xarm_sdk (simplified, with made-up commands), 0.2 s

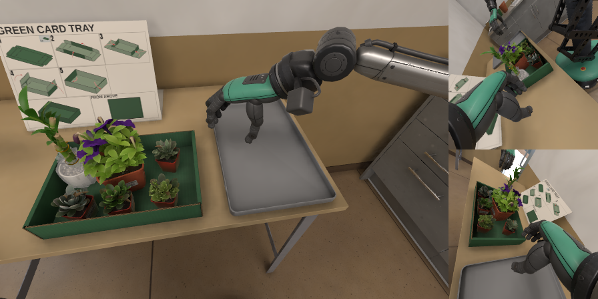R 459 -91 986, 7 15 -99, 55 82 16, 67, tips 15 6 125, 21 88 125, 4 88 125, -13 88 121, -27 86 110. L 483 471 963, 0 -7 -100, 2 100 -7, 37, tips 15 -21 124, 21 -73 126, 4 -73 125, -12 -73 121, -27 -75 109. Base. Head -10 40. Camera 142 -15 1283, 66 -13 -74, -17 -99 2
right.set_servo_cartesian([458.7, -90.9, 986.2, 170.5, -1.2, 146.6])
right.set_gripper_position(593)
right.move_thumb(14.7, 6.0, 124.6)
right.move_index(21.1, 88.1, 125.1)
right.move_middle(3.6, 87.9, 125.3)
right.move_ring(-12.6, 88.1, 121.5)
right.move_little(-26.8, 86.1, 110.0)
left.set_servo_cartesian([483.1, 471.3, 963.4, -175.7, -0.1, 178.7])
left.set_gripper_position(327)
left.move_thumb(15.1, -20.8, 124.2)
left.move_index(21.1, -72.8, 125.5)
left.move_middle(4.2, -72.6, 125.4)
left.move_ring(-12.5, -73.2, 121.5)
left.move_little(-27.3, -75.2, 109.4)
base.move(0.0, 0.0, 0.0)
head.move(-9.9, 40.1)

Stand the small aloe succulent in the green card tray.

right.set_servo_cartesian([442.9, -141.5, 1005.7, 173.3, -2.0, 134.6])
right.set_gripper_position(592)
right.move_thumb(14.6, 6.1, 124.6)
right.move_index(21.2, 87.9, 125.1)
right.move_middle(3.6, 88.1, 125.3)
right.move_ring(-12.6, 87.8, 121.4)
right.move_little(-27.8, 89.7, 108.7)
left.set_servo_cartesian([482.9, 471.5, 963.5, -175.8, 0.0, 178.7])
left.move_thumb(15.2, -20.7, 124.2)
left.move_index(21.0, -72.3, 125.6)
left.move_middle(4.2, -73.0, 125.3)
left.move_ring(-12.2, -73.0, 121.4)
left.move_little(-27.3, -75.0, 109.1)
